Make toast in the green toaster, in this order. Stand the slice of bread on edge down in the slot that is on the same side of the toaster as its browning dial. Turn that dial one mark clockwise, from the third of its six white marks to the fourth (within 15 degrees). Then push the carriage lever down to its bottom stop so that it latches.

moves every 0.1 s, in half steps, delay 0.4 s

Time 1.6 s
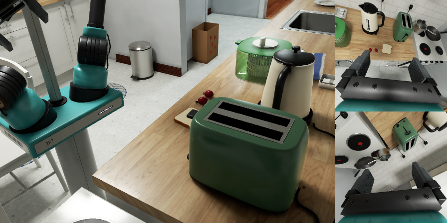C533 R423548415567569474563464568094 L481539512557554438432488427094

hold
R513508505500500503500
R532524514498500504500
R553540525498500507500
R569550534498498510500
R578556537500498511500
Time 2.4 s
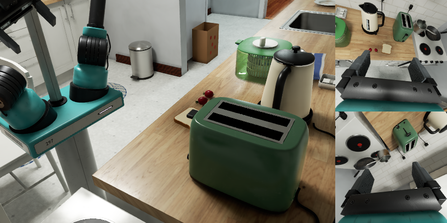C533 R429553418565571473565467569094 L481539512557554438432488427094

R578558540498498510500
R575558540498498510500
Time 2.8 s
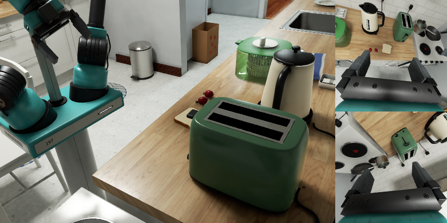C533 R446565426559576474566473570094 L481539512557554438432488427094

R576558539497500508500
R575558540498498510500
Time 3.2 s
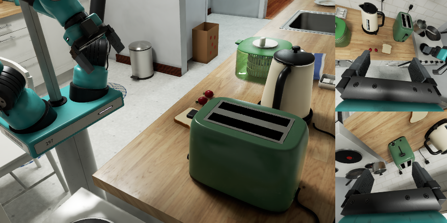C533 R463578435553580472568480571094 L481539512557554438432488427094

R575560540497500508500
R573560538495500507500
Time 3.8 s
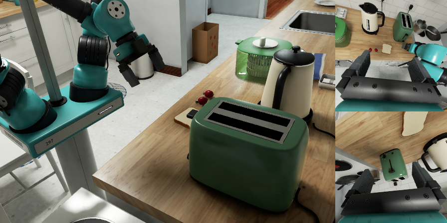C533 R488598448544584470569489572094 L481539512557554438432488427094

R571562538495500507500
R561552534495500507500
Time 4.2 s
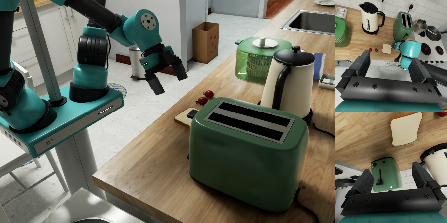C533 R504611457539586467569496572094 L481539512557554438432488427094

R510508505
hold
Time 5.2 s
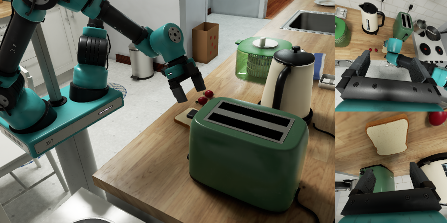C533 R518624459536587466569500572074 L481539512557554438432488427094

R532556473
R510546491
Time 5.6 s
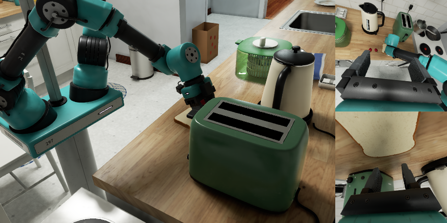C533 R530638448535587466569500572049 L481539512557554438432488427094

R470498530499492499500
R463500540500486500500
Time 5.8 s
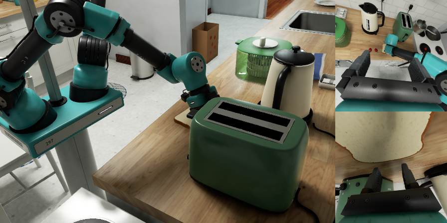C533 R532643447536587466569500572049 L481539512557554438432488427094

R458500546500484500500
R457502548501484501500
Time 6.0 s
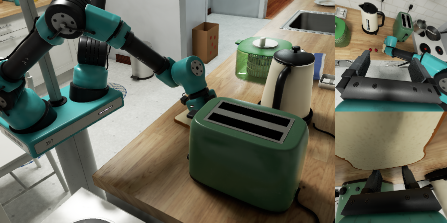C533 R530644449536587465569500572049 L481539512557554438432488427094

R457500545501486501500
R457500539500488500500
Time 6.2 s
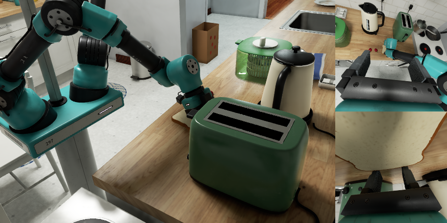C533 R526644453538586467565500576049 L481539512557554438432488427094

R462500530500492500500
R469502523
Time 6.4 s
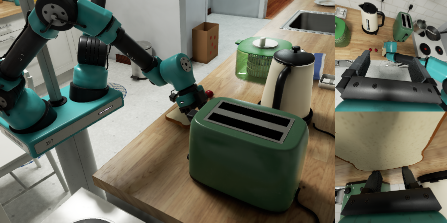C533 R521644458540587469561500580049 L481539512557554438432488427094

R484502512
R496498504
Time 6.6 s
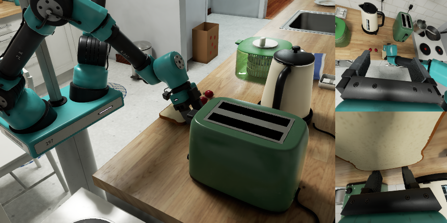C533 R517644463541586471557500582049 L481539512557554438432488427094

R504482496
R509464495499500501500
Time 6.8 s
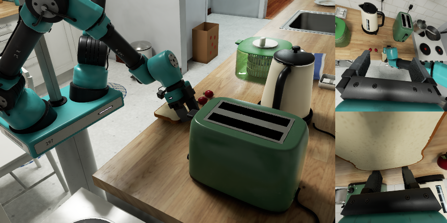C533 R513644465542586472556500583049 L481539512557554438432488427094

R494454505486498508500
R475456520471494513500
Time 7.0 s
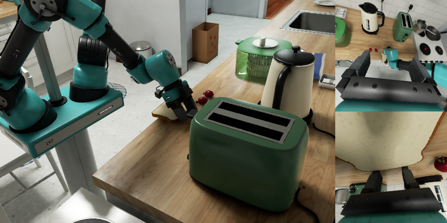C533 R512644466541587472556500583049 L481539512557554438432488427094

R462468530458492520500
R456480532448492523506
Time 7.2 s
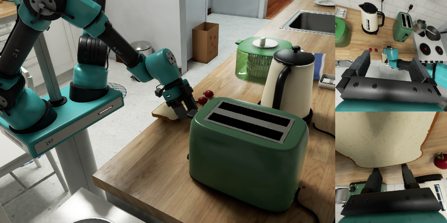C533 R513640465541587472556501583049 L481539512557554438432488427094

R456488535447492525500
R457488536447492525500
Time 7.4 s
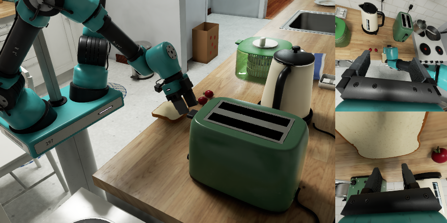C533 R511635467538585464553512584049 L481539512557554438432488427094

R457490536445492526500
R457492536445492526500
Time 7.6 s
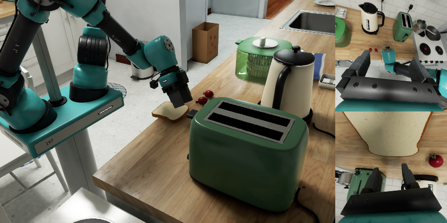C533 R506633470532580450549532581054 L481539512557554438432488427094

R459494538445492526500
R460494537447494525500
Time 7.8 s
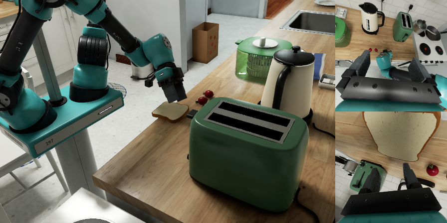C533 R502631474527571436542551575055 L481539512557554438432488427094

R462496538447494525500
R463500540447492525500
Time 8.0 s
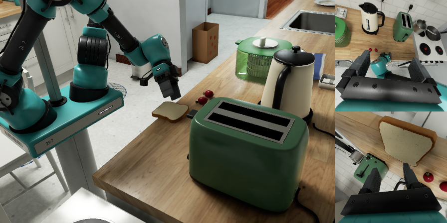C533 R497630478523559423534569564055 L481539512557554438432488427094

R464504538447492525500
R467508535448494523500
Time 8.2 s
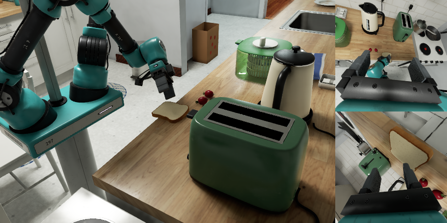C533 R492629482521545413525583549055 L481539512557554438432488427094

R476510530457494518500
R485510522471496513500
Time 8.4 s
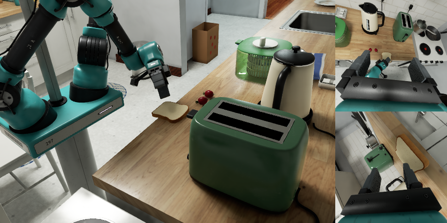C533 R488629486520529406516593532055 L481539512557554438432488427094

R493508510486498508500
hold
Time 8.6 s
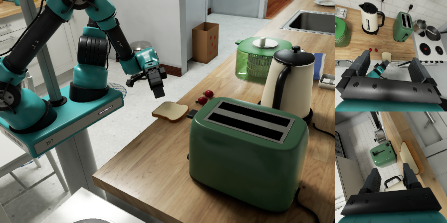C533 R485630490521512403506599514055 L481539512557554438432488427094

hold
R500500500
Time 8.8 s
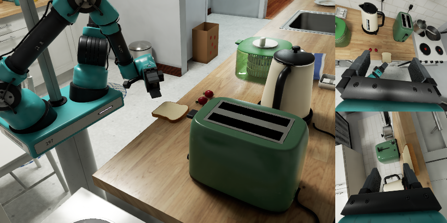C533 R483631493523502403501600502055 L481539512557554438432488427094

R500504500
R500526500
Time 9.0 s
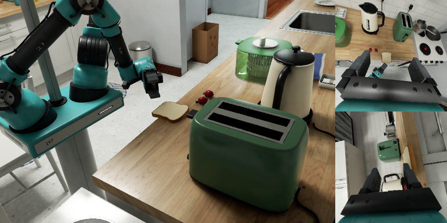C533 R483631493523500403500600500055 L481539512557554438432488427094

R500552497500498500500
R502566490
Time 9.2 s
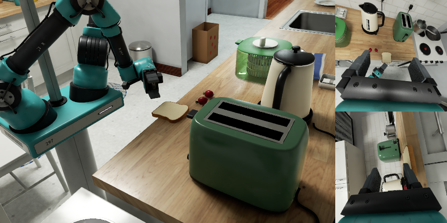C533 R483631493523500403500600500055 L481539512557554438432488427094

R502568482500498500500
R510544466
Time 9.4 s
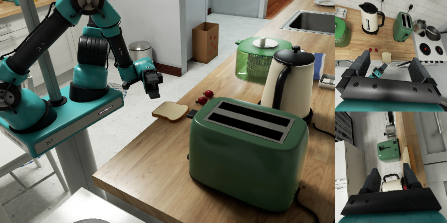C533 R483633493523500403500600500055 L481539512557554438432488427094

R515516454
R513500450
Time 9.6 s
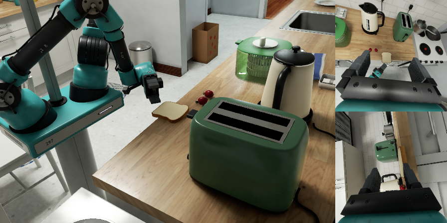C533 R483640492524500403500600500055 L481539512557554438432488427094

R510494461
R507496478
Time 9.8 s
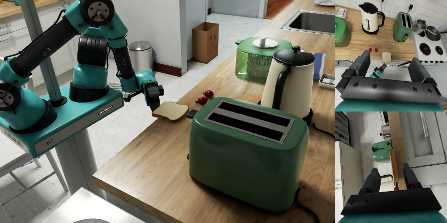C533 R484646489524500403500600500055 L481539512557554438432488427094

hold
hold
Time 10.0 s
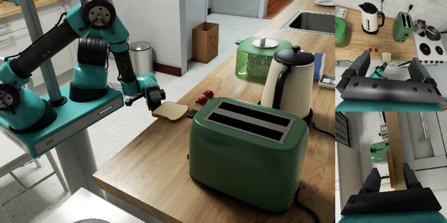C533 R485646483524500403500600500055 L481539512557554438432488427094

R499500501500500500460
R500500500500500500460
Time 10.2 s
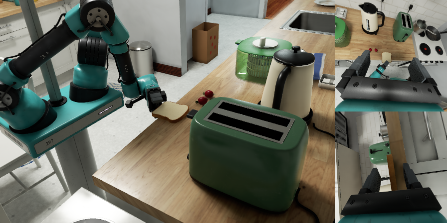C533 R486645481524500403500600500055 L481539512557554438432488427094

R500500500500500500460
R500500500500500500462
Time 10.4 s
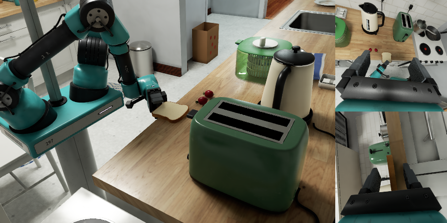C533 R486646481525500403500600500055 L481539512557554438432488427094

hold
hold
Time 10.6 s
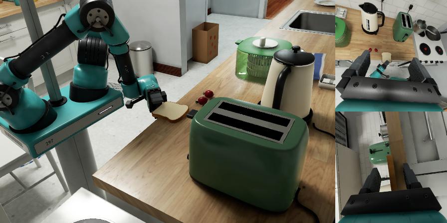C533 R486646481525500403500600500046 L481539512557554438432488427094

hold
hold
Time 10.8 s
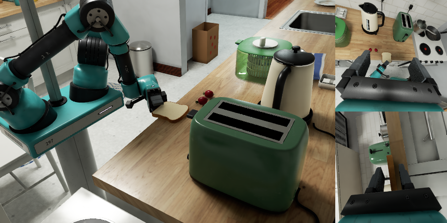C533 R486646481525500403500600500028 L481539512557554438432488427094

hold
hold
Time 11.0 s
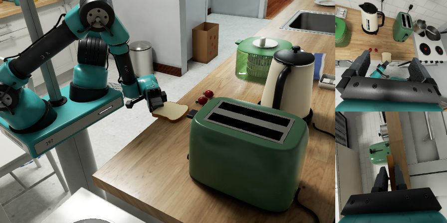C533 R486646481525500403500600500011 L481539512557554438432488427094

R499470499
R497442497502504496500
